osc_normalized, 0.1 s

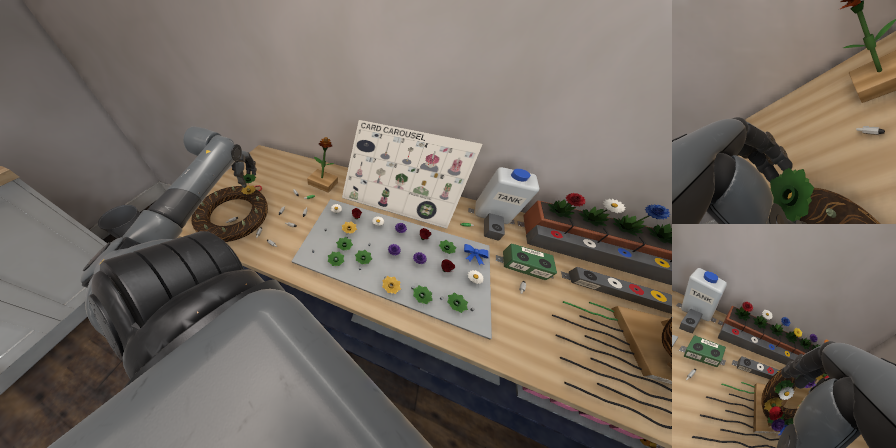R 520 -311 420, 0 0 -100, 100 0 0, 96, tips 17 -13 122, 29 106 123, 6 107 125, -18 107 121. L 337 737 141, 1 0 -100, -79 -61 0, 51, tips 17 -12 123, 27 -80 125, 6 -79 125, -13 -41 62. Base. Head 45 50. Camera 105 55 649, 46 46 -77, 71 -71 0

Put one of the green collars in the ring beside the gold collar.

[0.000, 0.000, 0.000, 0.000, 0.000, 0.000, -1.00, 0.000, 0.000, 0.000, 0.000, 0.000, 0.000, 0.000, 0.000, 0.000, 0.000, 0.000, 0.000, 0.000, 0.007, -0.069, 0.000, 0.000, 0.000, 0.25, 0.000, 0.000, 0.000, 0.000, 0.000, 0.000, 0.000, 0.000, 0.000, 0.000, 0.000, 0.000, 0.000, 0.000, 0.000, 0.000, 0.000]
